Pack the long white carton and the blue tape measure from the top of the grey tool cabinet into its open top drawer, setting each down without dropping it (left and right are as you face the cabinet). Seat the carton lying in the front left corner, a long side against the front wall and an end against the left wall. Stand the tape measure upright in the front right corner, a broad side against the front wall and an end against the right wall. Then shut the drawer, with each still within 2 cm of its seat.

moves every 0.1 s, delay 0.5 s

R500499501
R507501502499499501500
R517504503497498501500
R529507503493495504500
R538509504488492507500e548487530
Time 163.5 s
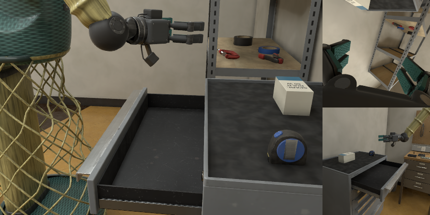C521 R515532464578506562438499578112e398432433

R544510505483490509500e560483543
R548512506481488510500e565487550
R549512507480487510500e566493554
R549512506480488510496e564499557
R549512504480488510500
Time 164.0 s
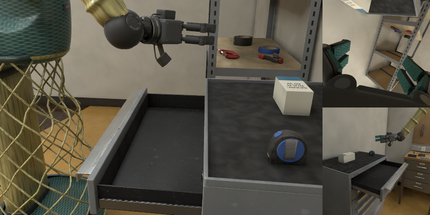C521 R524534465574514566433501575112e406431436

R550512504480488511500
R550511505480488511500
R550511505480488510500
R549512504480488509500
R547512503481488509500
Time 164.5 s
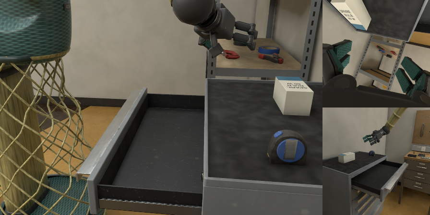C521 R550541467552550570417510554108e440427462

R544511503483489509497
R538509502485491508500
R533508502487493506500
R527506502491495503500
R520504501495497501500
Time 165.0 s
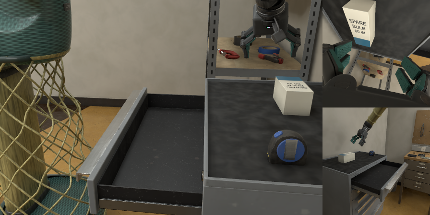C521 R576548469523580555405507529108e469442489

R511502499
R503500498
hold
hold
hold
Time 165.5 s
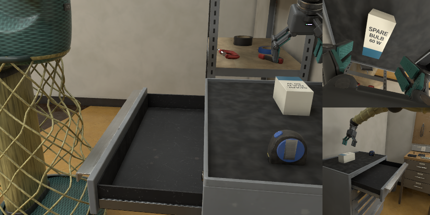C521 R595553471505593538401500513105e484474499

hold
hold
hold
R499498500
hold
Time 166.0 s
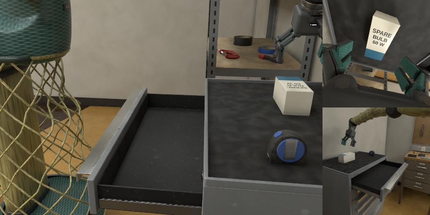C521 R596553471505593537401500513105e485482497

hold
R500502501
R500513503
R500524506
R500533508
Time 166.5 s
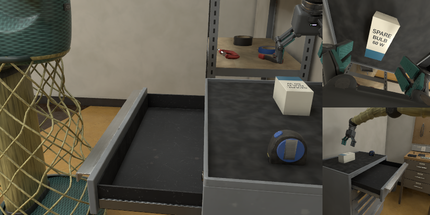C521 R596553470505593537401500513105e484482497

R500535508
R500533506
R501526505
R500521504
R500514504500500500465
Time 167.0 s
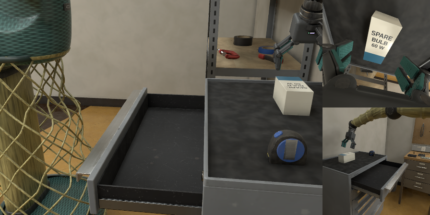C521 R597560472505593537401500513105e485484498

R500508502
R500503501
R500501500
hold
hold
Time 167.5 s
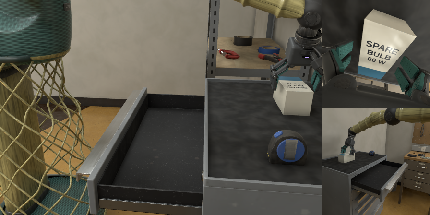C521 R597575474505593537401500513105e486493499

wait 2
R497490501
R493479503e501459512
R485471508
R476472512
R468477515
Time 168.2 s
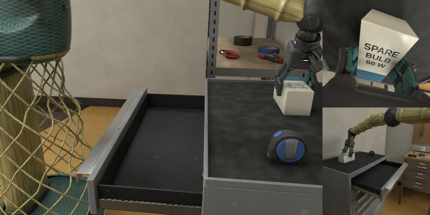C521 R597577475505593537401500513071e486496499

R459487518
R452495520
R448499522500500501500e484445522
R447500523
R448501523
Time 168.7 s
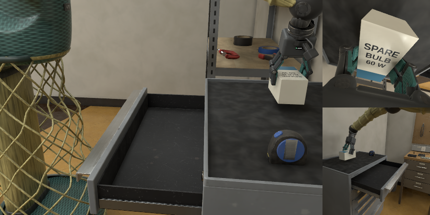C521 R591567477505593537401500513071e485473505

R448502522
R448503522500500501500
R449503522e482469512
R449502523
R449504524
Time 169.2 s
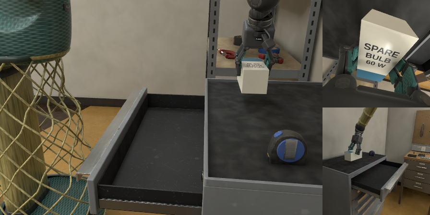C521 R566564488506593537401501514071e477440516

R449508523
R450514521
R452518521e491490496
R455521520
R459523519500500501500
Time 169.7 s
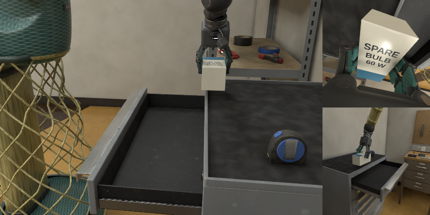C521 R538566500506593537401501514071e467421521

R465520515
R473516511
R482510507
R492504504
R498501502
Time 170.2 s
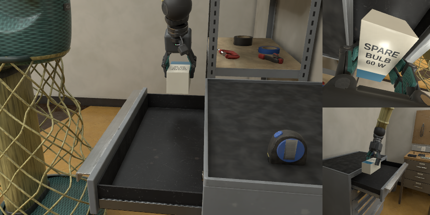C521 R512573512506593537401501514071e460413518

hold
hold
hold
hold
hold
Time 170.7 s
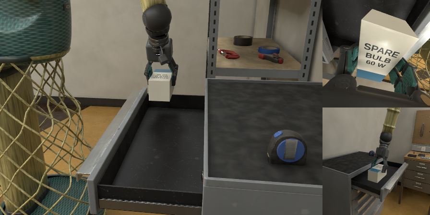C521 R499581518506593537401500514071e459413511

hold
R497514504
R494528507
R494538507
R496538506
R497533504e514529483
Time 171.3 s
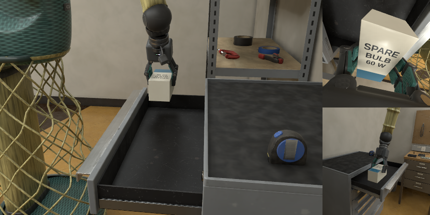C521 R499581518505593537401500514071e459414511

R498524503e510521488
R499516503e506515491
R500509503e503509494
R500504502e502504497
R500503503500500500508e501503498
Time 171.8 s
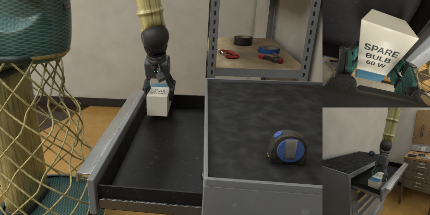C521 R497597521505593537401500514071e464425502

Re501503498
hold
hold
R500497500
R500485500
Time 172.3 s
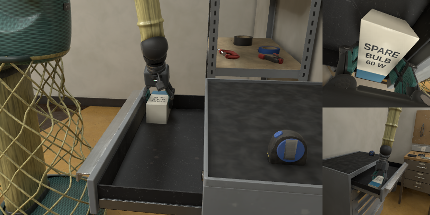C521 R497603522506593537401500514071e468432499

R501472500
R502468499499500501500
R506472499500499502500
R525484494500498504500
R542495489500498505474
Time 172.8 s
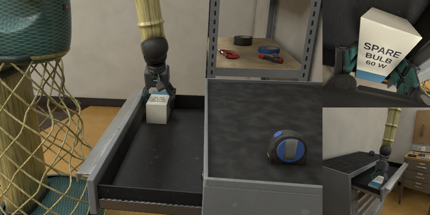C521 R497603522505593537401500514079e468432499

R546501489499498505500
R538505493499498505500
R525518496499498505500
R513532499499498505500
R504539500e518535502
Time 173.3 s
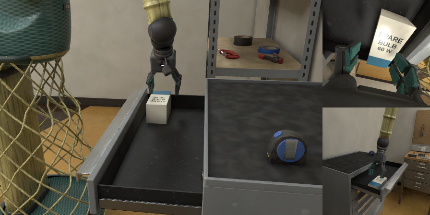C521 R504590520501593537401496512079e466422513

R497535501500500502500
R488521504
R483507506
R483500507
R487499507
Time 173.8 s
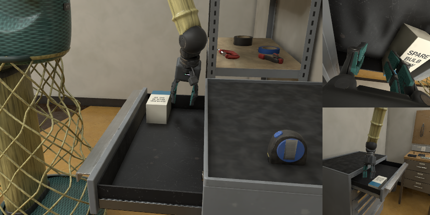C521 R519600517490593536401486509053e477437526

R491500505
R494500502
hold
R498499501
hold
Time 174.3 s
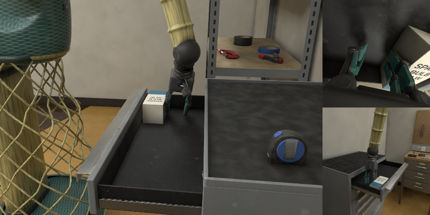C521 R512608519489593536401485509053e480443525

hold
R507496499
R515489498500499500500
R518475496500499499500
R516463494500498498500e489477507
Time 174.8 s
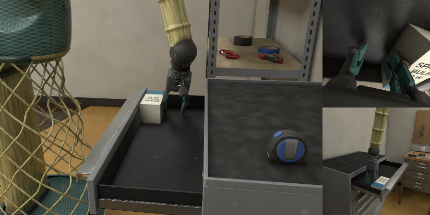C521 R510608520489593536401485509053e480442524

R513455487501493493500e483469494
R511454481503489489500e477465478
R511456474503487487500
R511461468501486486500
R512467463500486485500
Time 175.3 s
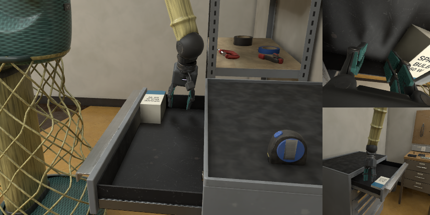C521 R516601519490593536401486508053e479439526

R512472460499486485500
R512479456497486486500
R514484453496486486500
R514489452495486486500
R515491451493486486505e484502464
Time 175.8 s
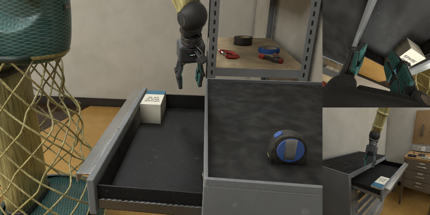C521 R523578505503593537401508486053e467422515

R514492452492486487500e486504468
R515493452491487487507e486506468
R514494452490487488500
R514494451489486489503
R514494451488486490500
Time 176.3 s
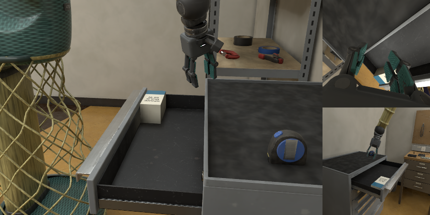C521 R530568481518592534414532459053e454418492

R515493451487487490503
R515493452486487491500
R514493451485487493503
R514493451484487494500
R514493452484487495500
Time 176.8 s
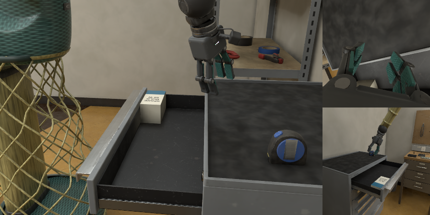C521 R538565454531592525437539433064e447421475

R514494452484487497500
R514493452484487498500
R514493454485488499500
R512494458487490500500
R510495466492494500500e508516497
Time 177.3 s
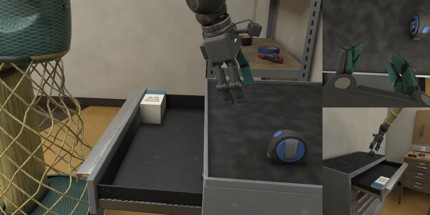C521 R545562427539592509462525411070e444427465

R508497476496498500500
R505498488
hold
R499498502
R499498502
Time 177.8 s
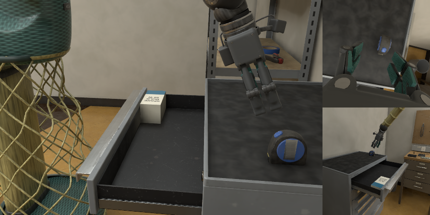C521 R552559402540592495483502401070e446436460

hold
hold
hold
R500499502
hold
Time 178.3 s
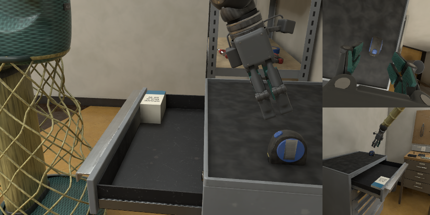C521 R553558397540591494484500401070e448440460

hold
hold
R508509501500498500500
R516519500
R519528499500498500500
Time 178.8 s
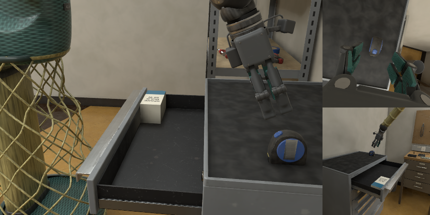C521 R553558397540591493484500401070e448440460

R519529499500498500500
R514527499
R510523500
R506518501499500499500
R504513501499500499460
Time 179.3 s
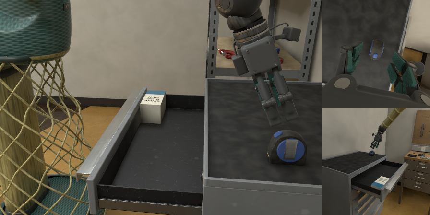C521 R558564397540591494486500401070e451445459

R502507500500500499460
R500504500500500500460
R499501501500500500460
R500499502500500500465
hold
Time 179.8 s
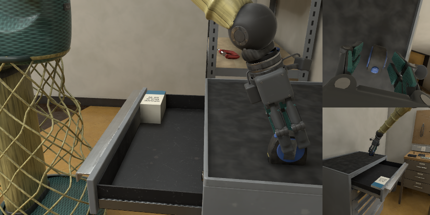C521 R564577396540591495487500401070e457460459

hold
hold
hold
hold
hold
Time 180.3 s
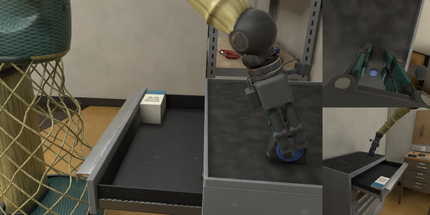C521 R565579396540591495487500401031e457462458

R499498500
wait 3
R496488502
R491478502500501500500
R480471503500507500500
R468472505500515500500
R458479506500522500500
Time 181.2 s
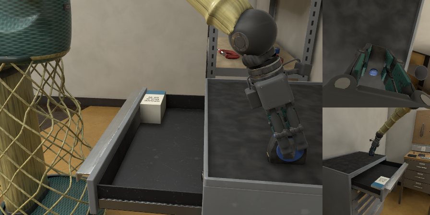C521 R564579396540591495487500401031e457462458

R453489506500526500500
R450497505500527501500
R449500504500528501500
R448501504500528501500
R448501505500528501500
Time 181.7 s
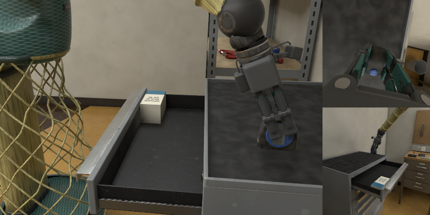C521 R557569397540591491476500403031e453447461

R448502506500528501500
R449504506500528501500
R450508506500528501500
R451511505500528500500e524509538
R451515505500528500500e526516535
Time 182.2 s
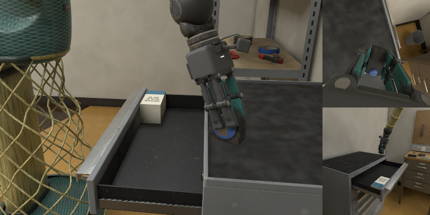C521 R530567399531591473433501426031e453428476

R453517506500528501500e525520530
R456519506500527501500e524524526
R460519505500524500500e522525520
R468517504500516500500e513518509
R476512503500508501500e505508500
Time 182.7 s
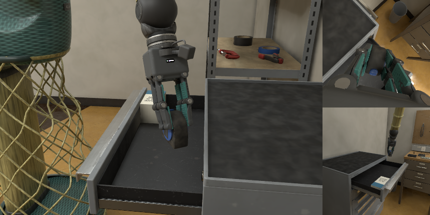C521 R503571402514591462405501468031e462426495

R486506502
R495501501500501500500
hold
hold
R498512500
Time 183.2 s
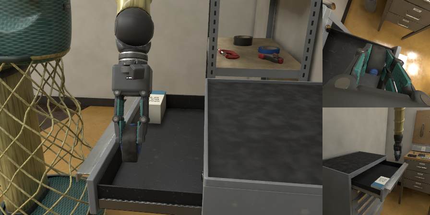C521 R481580404496591460401501511031e472435505

R496526498
R495537497
R496538496
R497533498
R498523499
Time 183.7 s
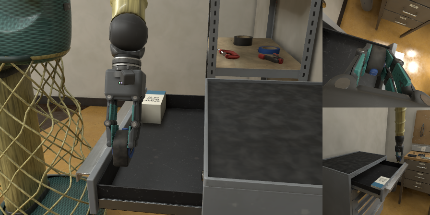C521 R478582405495591460401500514031e472436504

R499513500
R499507500
R500504500
R500502499500500500510
R500500500500500500507
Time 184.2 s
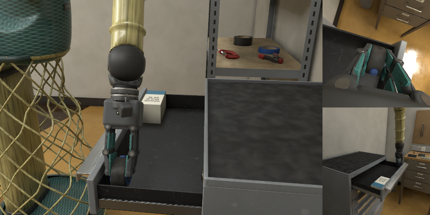C521 R476600403494591460401500514031e474447494

hold
hold
R499496500
R499483500
R500468501
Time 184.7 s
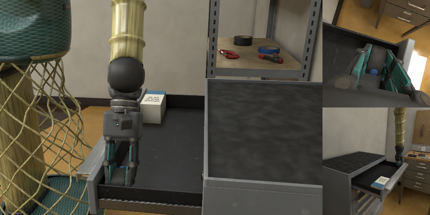C521 R476605402495591460401500514035e474451491

R502462502501500501500
R507466502502501502500
R524482501505501504500
R540498500508502505500
R538521498509502506500
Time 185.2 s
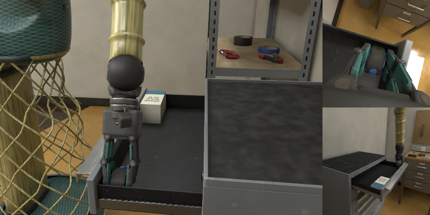C521 R476603402495591460401500514038e473449491

R525537497509502507500
R508544497508502506500e511551487
R496541498507502504500e505540484
R487526500e499517485
R483509500501500500500e496499489
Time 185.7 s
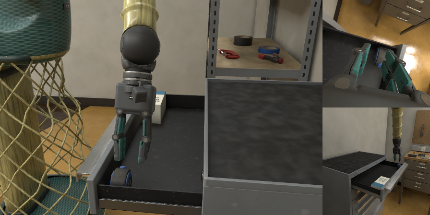C521 R485590402490594467401495515038e478449504

R482500500e496493492
R485499500
R490499499
R493500499
hold
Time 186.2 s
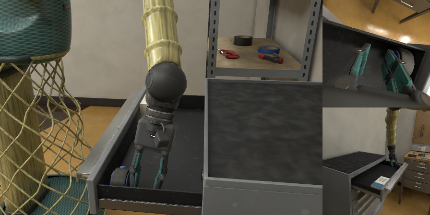C521 R489609401480596480403483517038e483471499

R498499501
hold
hold
R506493501
R513484501
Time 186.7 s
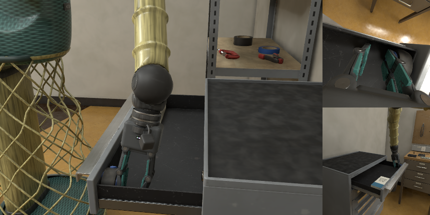C521 R483610401480596480403483517038e482468496

R516470505500500499500
R513459509501500497500
R505452515502499493500
R494453521503499489490e473433498
R480466528504499487500e464432488
R469482533504499488476e458438478
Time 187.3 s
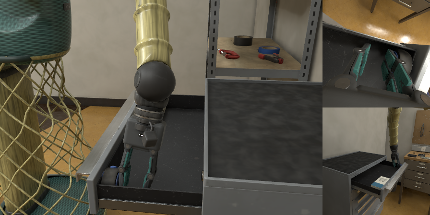C521 R485607401480596480403483517038e482467498

R463493536504499488500e451444468
R461498537504499487483e442451456
R465500531504499490500e442463453
R473500523503499493500e444475453
R480501518502499494500e442483451
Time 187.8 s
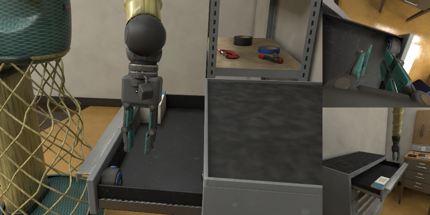C521 R485585410495599484401498515028e471438498

R482501517502499494500e433490445
R481500517503499495500
R480501517503499495500e423506444
R482502518502499494500e422514446
R483502518502500494500e430518456
